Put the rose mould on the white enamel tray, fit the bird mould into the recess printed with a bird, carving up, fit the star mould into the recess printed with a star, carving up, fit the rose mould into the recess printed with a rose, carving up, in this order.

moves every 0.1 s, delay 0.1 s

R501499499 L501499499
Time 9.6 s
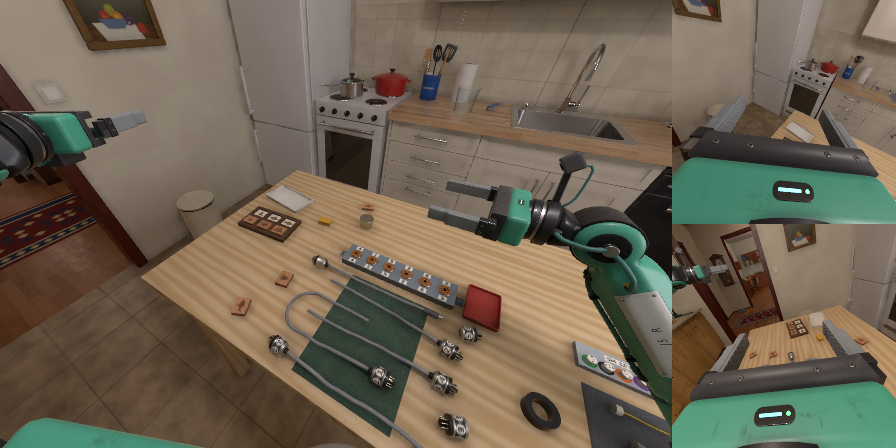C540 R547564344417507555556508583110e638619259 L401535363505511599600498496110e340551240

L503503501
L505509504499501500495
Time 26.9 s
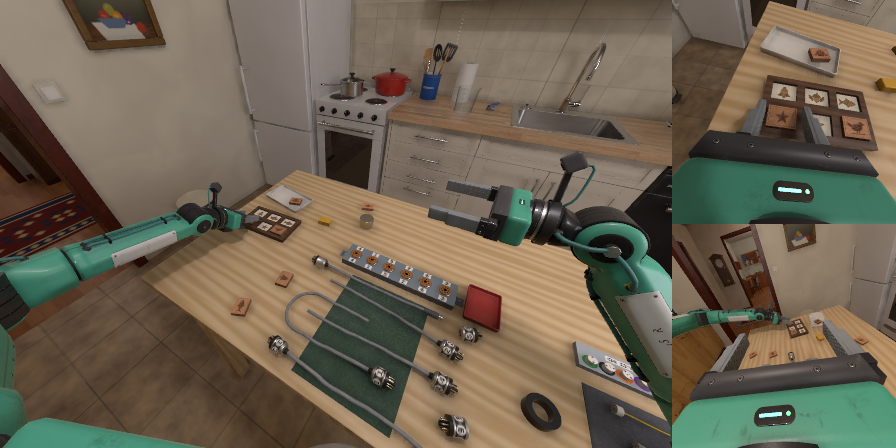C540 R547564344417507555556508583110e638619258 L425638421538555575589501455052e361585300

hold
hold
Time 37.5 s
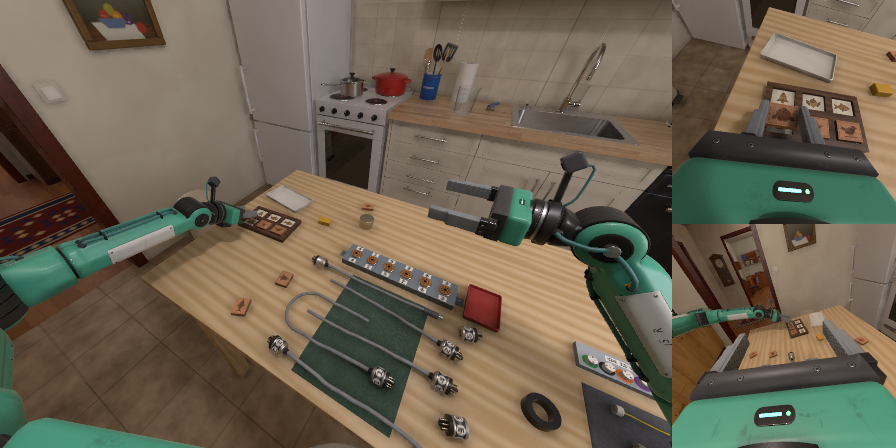C540 R547564344417507555556508583110e638619258 L425633421538555574589500455044e360585299

L500508499
L501510499
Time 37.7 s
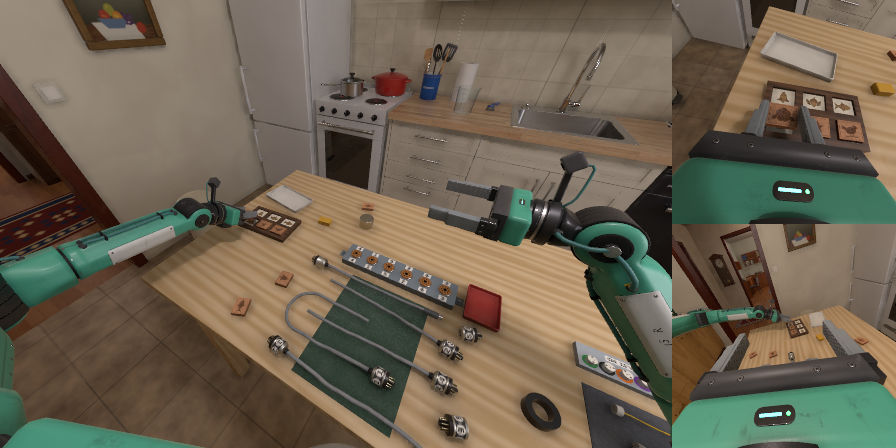C540 R547564344417507555556508583110e638619258 L425634421538555574589500455044e360585299

L501509499
L500507499
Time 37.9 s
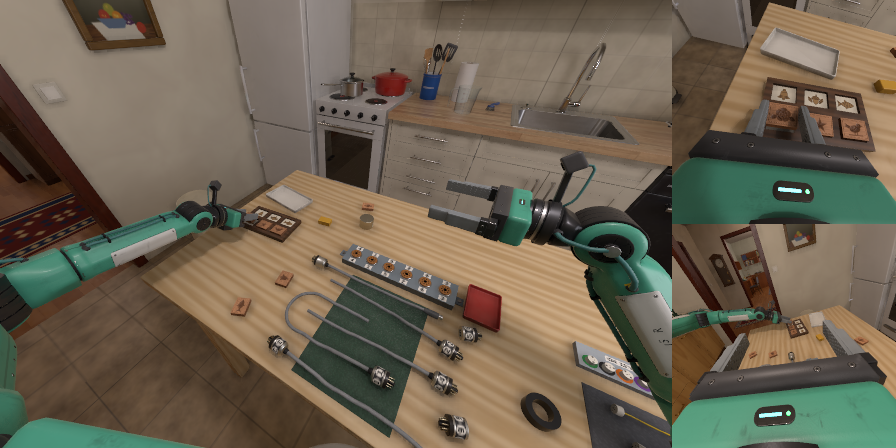C540 R547564344417507555556508583110e638619258 L425636421538555574589500455044e361586299

L500506498
L500504498
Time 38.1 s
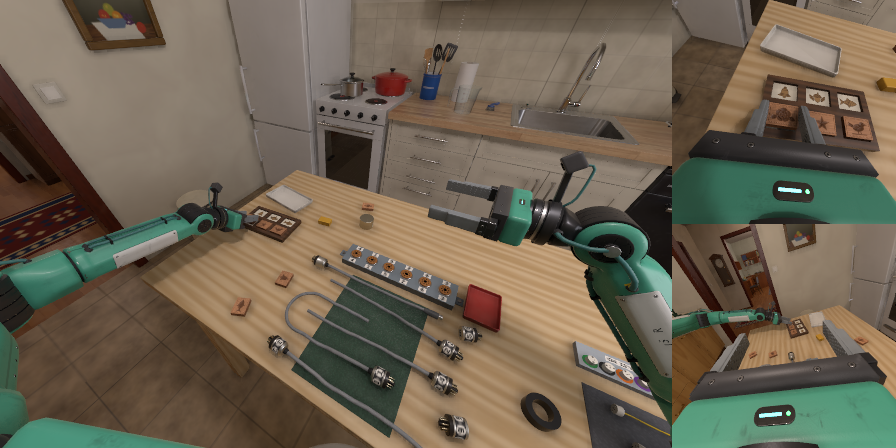C540 R547564344417507555556508583110e638619258 L425638421538555574589500455044e361586299

L500501499500500500510
L500499499500500500508
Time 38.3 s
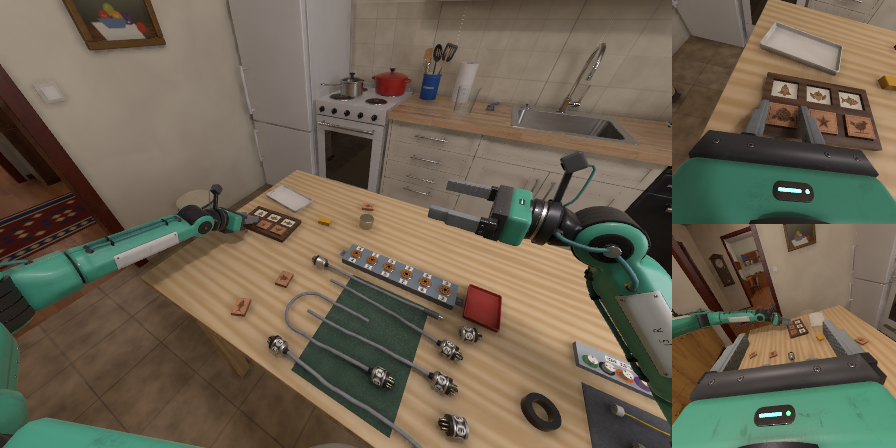C540 R547564344417507555556508583110e638619258 L425639421538555575589500455047e361587299

L501499499
hold
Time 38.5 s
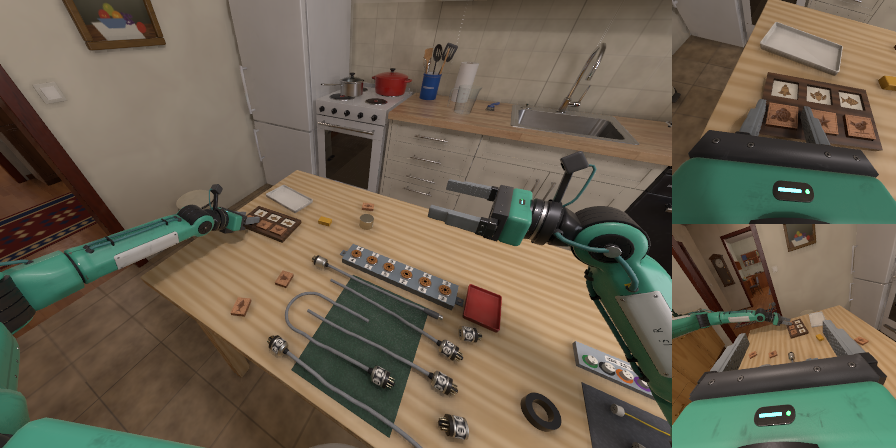C540 R547564344417507555556508583110e638619258 L425639421538555574589500455052e361587299

hold
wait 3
L500492499
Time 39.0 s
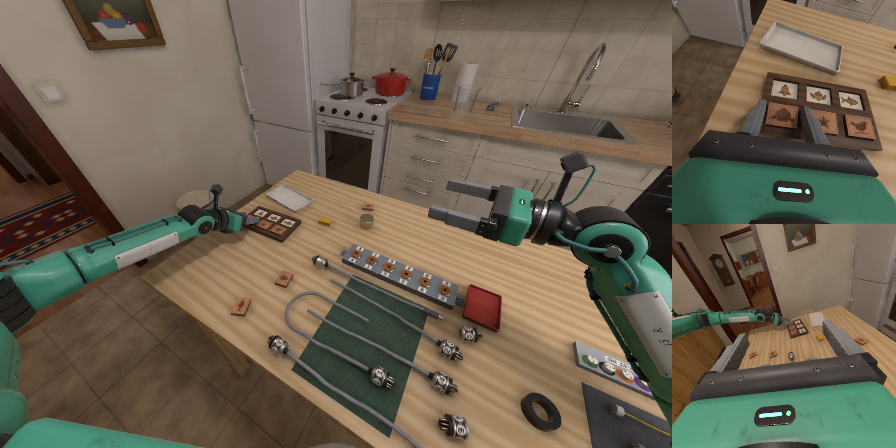C540 R547564344417507555556508583110e638619258 L425639421538555574589500455052e361587299

L500483499
L500472497
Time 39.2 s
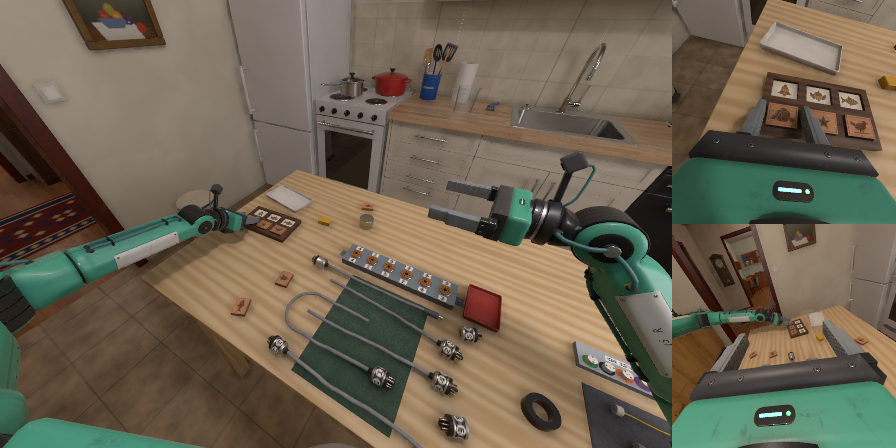C540 R547564344417507555556508583110e638619258 L425638421538555574589500455052e361587299

L499465495500500500527
L495459488
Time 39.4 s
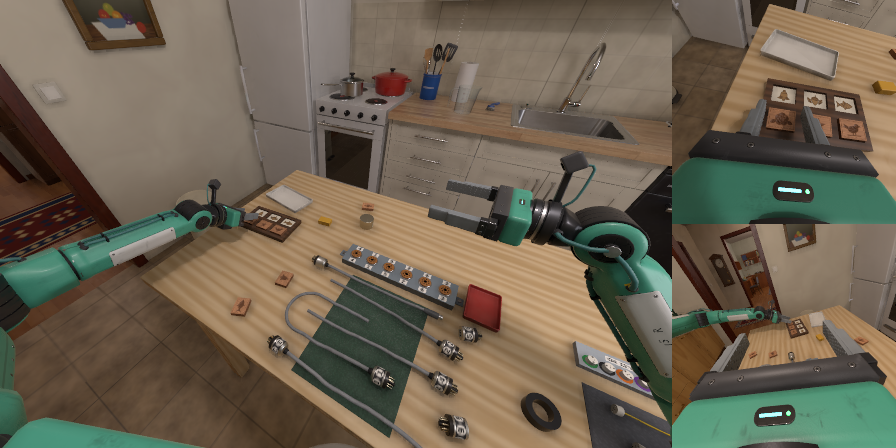C540 R547564344417507555556508583110e638619258 L425633420538555574589500455052e360585299

L491458481500500501540
L490464478500501500528
